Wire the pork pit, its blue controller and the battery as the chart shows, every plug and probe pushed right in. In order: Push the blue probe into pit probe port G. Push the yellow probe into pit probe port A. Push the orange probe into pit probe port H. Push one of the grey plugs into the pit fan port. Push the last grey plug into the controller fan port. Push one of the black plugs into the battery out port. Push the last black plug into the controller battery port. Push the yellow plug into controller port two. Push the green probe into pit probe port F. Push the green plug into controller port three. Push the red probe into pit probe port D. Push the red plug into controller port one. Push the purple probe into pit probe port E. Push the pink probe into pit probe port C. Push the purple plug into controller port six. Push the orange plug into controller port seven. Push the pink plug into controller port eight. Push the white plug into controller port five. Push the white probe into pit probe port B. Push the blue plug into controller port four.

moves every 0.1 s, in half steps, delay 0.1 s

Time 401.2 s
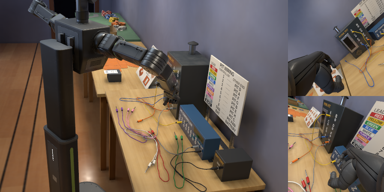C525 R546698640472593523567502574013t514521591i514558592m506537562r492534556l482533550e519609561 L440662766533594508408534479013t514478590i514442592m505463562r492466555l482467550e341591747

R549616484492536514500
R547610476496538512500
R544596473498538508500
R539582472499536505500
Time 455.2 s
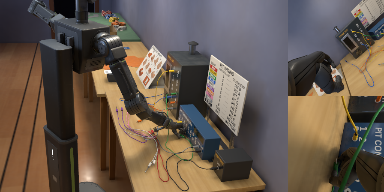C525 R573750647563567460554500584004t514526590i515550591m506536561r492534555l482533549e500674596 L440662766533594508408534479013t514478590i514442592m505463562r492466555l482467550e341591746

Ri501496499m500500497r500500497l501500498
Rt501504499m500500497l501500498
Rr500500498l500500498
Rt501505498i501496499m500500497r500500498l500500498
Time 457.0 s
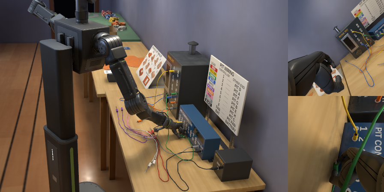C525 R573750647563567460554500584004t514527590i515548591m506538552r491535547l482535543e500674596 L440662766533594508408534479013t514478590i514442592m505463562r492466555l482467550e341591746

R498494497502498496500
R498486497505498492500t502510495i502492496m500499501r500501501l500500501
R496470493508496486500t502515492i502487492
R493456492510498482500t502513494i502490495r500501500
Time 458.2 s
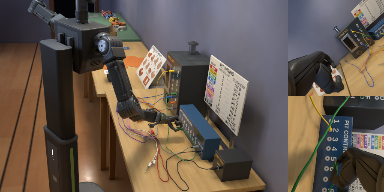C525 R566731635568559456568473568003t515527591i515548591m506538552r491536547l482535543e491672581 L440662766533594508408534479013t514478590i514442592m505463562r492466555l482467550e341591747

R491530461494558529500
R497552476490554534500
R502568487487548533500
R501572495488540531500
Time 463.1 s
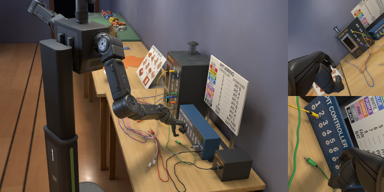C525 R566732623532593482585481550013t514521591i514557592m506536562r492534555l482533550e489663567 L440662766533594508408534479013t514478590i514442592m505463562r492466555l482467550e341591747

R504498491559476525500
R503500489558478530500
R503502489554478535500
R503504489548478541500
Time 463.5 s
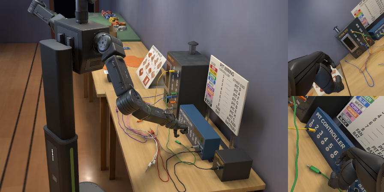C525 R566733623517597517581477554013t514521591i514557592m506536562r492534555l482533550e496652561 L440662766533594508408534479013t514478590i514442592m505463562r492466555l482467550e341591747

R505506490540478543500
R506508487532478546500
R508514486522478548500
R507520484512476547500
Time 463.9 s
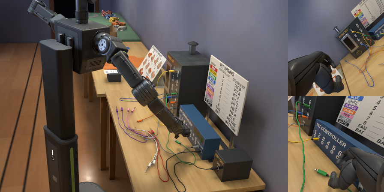C525 R565735623489592537578485560013t514521591i514557592m506536562r492534555l482533550e513642566 L440662766533594508408534479013t514478590i514442592m505463562r492466555l482467550e341591746

R506522487506480541500
R504522491500484531500
R501514495498490520500
hold
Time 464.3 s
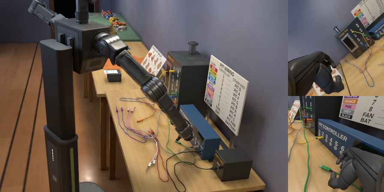C525 R565738622468587537574498567013t514521591i514557592m506536562r492534555l482533550e520644575 L440662766533594508408534479013t514478590i514442592m505463562r492466555l482467550e341591746

hold
R497500499
hold
hold
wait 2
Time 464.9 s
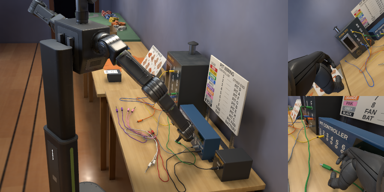C525 R565739622466587537573500568013t514521591i514557592m506536562r492534555l482533550e521644576 L440662766533594508408534479013t514478590i514442592m505463562r492466555l482467550e341591746

R498498501
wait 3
R497510511
R496522524
R493538539500502500500
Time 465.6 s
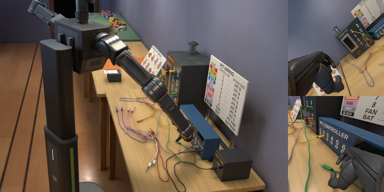C525 R565740623466587537573500568013t514521591i514557592m506536562r492534555l482533550e521646577 L440662766533594508408534479013t514478590i514442592m505463562r492466555l482467550e341591746

R492546545
R492544537
R495536522
R496530509
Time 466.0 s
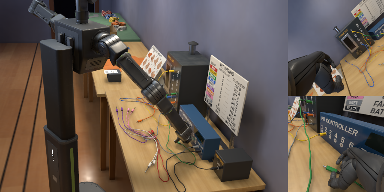C525 R564747630466586537574500568013t514521591i514557592m506536562r492534555l482533550e520652583 L440662766533594508408534479013t514478590i514442592m505463562r492466555l482467550e341591746

R497526502
R498520501
R499516498
hold
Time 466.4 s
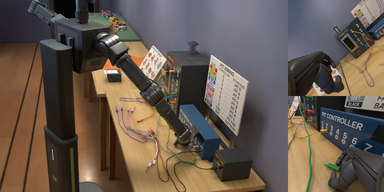C525 R564751630466587537574500568013t514521591i514557592m506536562r492534555l482533550e519656588 L440662766533594508408534479013t514478590i514442592m505463562r492466555l482467550e341591746

hold
Ri500501500
Rm499500501
hold
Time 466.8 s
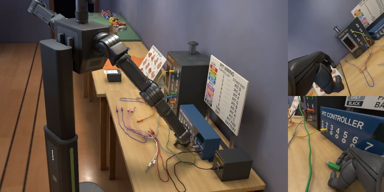C525 R564751630466587537574500568013t514521591i514557591m505536562r492534555l482533550e519657588 L440662766533594508408534479013t514478590i514442592m505463562r492466555l482467550e341591746

hold
hold
hold
Rt499500500m500501501
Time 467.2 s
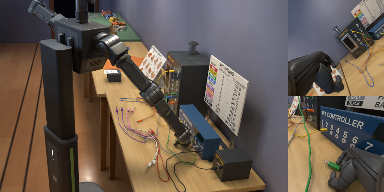C525 R564751630466587537574500568013t515521591i514557591m505536562r492534555l482533550e519657588 L440662766533594508408534479013t514478590i514442592m505463562r492466555l482467550e341591747

Rt500502500i500499500
Rt500505500i500495500
R497500499
R497498499i501495500
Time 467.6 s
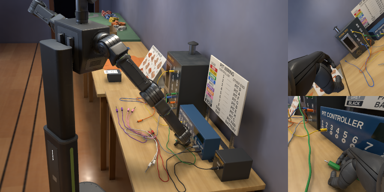C525 R564751630466587537574500568008t515525591i515554592m505537562r492534555l482533550e519657588 L440662766533594508408534479013t514478590i514442592m505463562r492466555l482467550e341591747

Ri501495500
Rt500502500i501495500m501500500
Rt500502500i500495500
Rt500501500i500501500
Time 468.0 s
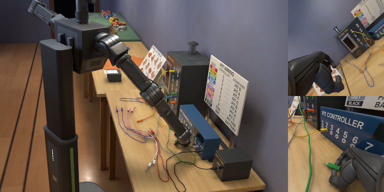C525 R564751630466587537574500568004t515527591i515549592m506537562r492534555l482533550e519656588 L440662766533594508408534479013t514478590i514442592m505463562r492466555l482467550e341591746

Rt500501498i500497498l500500499
Rt500505497i501494497m500500497r500500498l501500498
Ri501493497
Rr500500497l501500498
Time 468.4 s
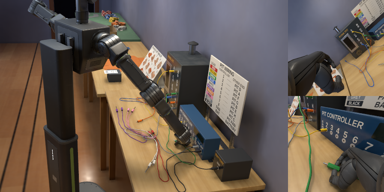C525 R564751630466587537574500568003t514527590i515548591m506537560r492534554l483533549e519656588 L440662766533594508408534479013t514478590i514442592m505463562r492466555l482467550e341591746

Rm500500497l501500498
Rr500500498l500500498
Rm500500497r500500498l500500498
hold
Rm500500497r500500498l500500498
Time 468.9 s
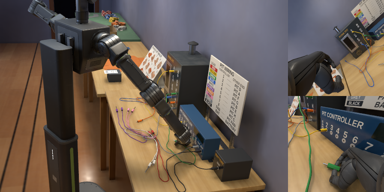C525 R564751630466587537574500568003t514527590i515548591m506537556r492533551l482533546e519656588 L440662766533594508408534479013t514478590i514442592m505463562r492466555l482467550e341591746

R499496498502504499500t501508497i501492496l500501498
R499490498503510501500t502513494i503487493r500501498l500501499
R498478497506520506500t502516491i503485490m500501499l500501499
R499462494507536512500t502516491l500501499
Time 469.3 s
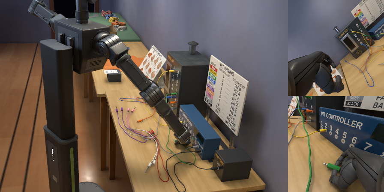C525 R564750630468586539577500564002t514528590i516547591m506537554r492534549l482534544e518655585 L440662766533594508408534479013t514478590i514442592m505463562r492466555l482467550e341591746

R496450493510548517500t502517491r500501499
R494442494514558519500i503485491m500500499l500501499
R493440497515564521500
R492444502515566521500
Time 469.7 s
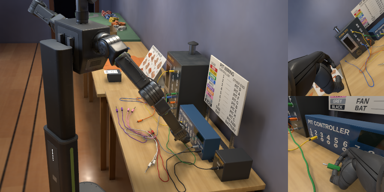C525 R564741630473580554592505538002t514528590i515547591m506538553r492535548l482535543e516648573 L440662766533594508408534479013t514478590i514442592m505463562r492466555l482467550e341591746

R489448509514566522500r499501499
R485454514515566524500
R483460518516566526500
R481466523514566527500e410550475
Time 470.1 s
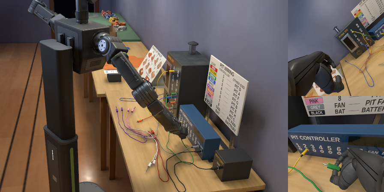C525 R562733633486572568599517502002t514528590i515547591m506538553r491536547l482535543e506648564 L440662766533594508408534479013t514478590i514442592m505463562r492466555l482467550e341591747

R481470530513564529500e413560495
R483476538513564529500e419568514
R484482547513564532500
R488488557511564533500
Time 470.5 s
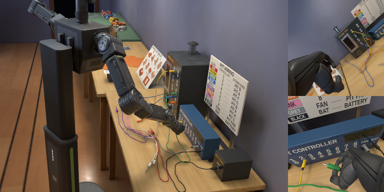C525 R560729639500566575589535469002t513528590i515547591m506538553r491536547l482535543e492659565 L440662766533594508408534479013t514478590i514442592m505463562r492466555l482467550e341591747

R491492566507562535500
R497500572506562536500
R501508574505562535500
R502520573501564532500e491568620
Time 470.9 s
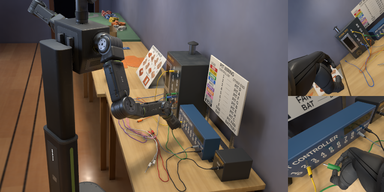C525 R560729650514564575564552443002t513528590i515547591m506538553r491536547l482535543e486672579 L440662766533594508408534479013t514478590i514442592m505463562r492466555l482467550e341591747

R504534568498564527500e495558627
R505550558495564522500e497546630
R503558547494560518500e498534620
R501554532494548513500e500522596
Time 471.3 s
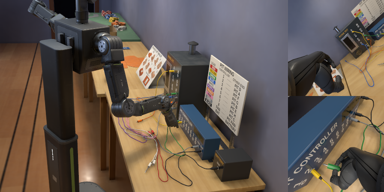C525 R561736660531569566532558425002t513528590i515547591m506538553r491536547l482535543e485681599 L440662766533594508408534479013t514478590i514442592m505463562r492466555l482467550e341591747

R500540519495532508500
R500524507496518505500
hold
hold
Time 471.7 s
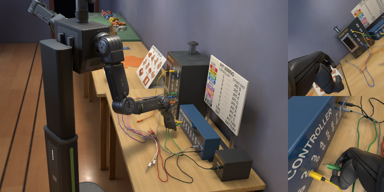C525 R562741662537571559518557420002t513528590i515547591m506538553r491536547l482535543e485682607 L440662766533594508408534479013t514478590i514442592m505463562r492466555l482467550e341591746

R501500497
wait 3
R501500497
R501500495
hold
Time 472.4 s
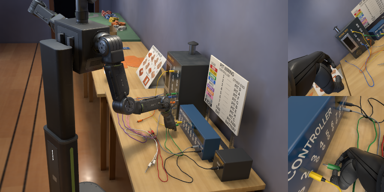C525 R562741662537572559518557420002t513528590i515547591m506538553r491536547l482535543e485682608 L440662766533594508408534479013t514478590i514442592m505463562r492466555l482467550e341591746

hold
hold
R503500498499502503500
R507500500498504508500
R514500501496510516500
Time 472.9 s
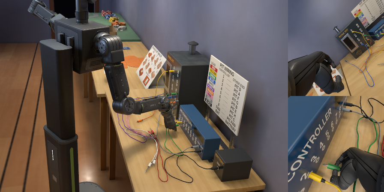C525 R562742662537572559517557420002t513528590i515547591m506538553r491536547l482535543e486682608 L440662766533594508408534479013t514478590i514442592m505463562r492466555l482467550e341591746

R517500501495512522500
R517500501494512525500
R514500501495510519500
R507498500497506514500
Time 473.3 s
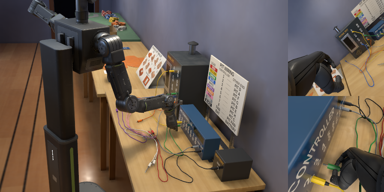C525 R565742662532578555505556417002t513528590i515547591m506538553r491536547l482535543e491681614 L440662766533594508408534479013t514478590i514442592m505463562r492466555l482467550e341591746

hold
hold
R499498498500500500500
hold
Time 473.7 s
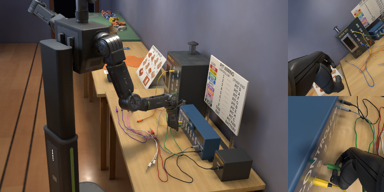C525 R565742662529580553502555417002t513528590i515547591m506538553r491536547l482535543e492680615 L440662766533594508408534479013t514478590i514442592m505463562r492466555l482467550e341591746

hold
R502500499
R506502499
R509502499501500502500
R510502501
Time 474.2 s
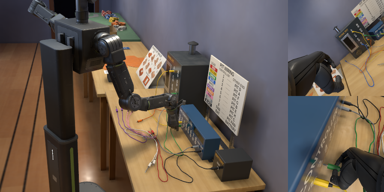C525 R566742662529580553502555417002t513528590i515547591m506538553r491536547l482535543e493680615 L440662766533594508408534479013t514478590i514442592m505463562r492466555l482467550e341591746

R509500499
R509500499
hold
Ri503484489
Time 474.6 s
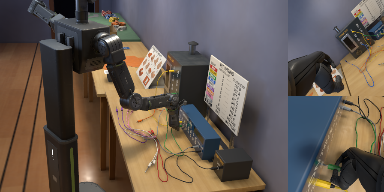C525 R567742662529580553501555417001t512528590i515547591m506538553r491536547l482535543e494680616 L439662766533594508408534479013t514478590i514442592m505463562r492466555l482467550e341591746

hold
hold
R502498499
R499498498
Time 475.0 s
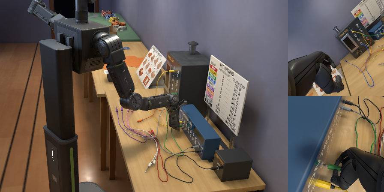C525 R567743662529580553501555417001t512528590i516547591m506538553r491536547l482535543e494680616 L439662766533594508408534479013t514478590i514442592m505463562r492466555l482467550e341591747

R495498499
R492500498
hold
hold
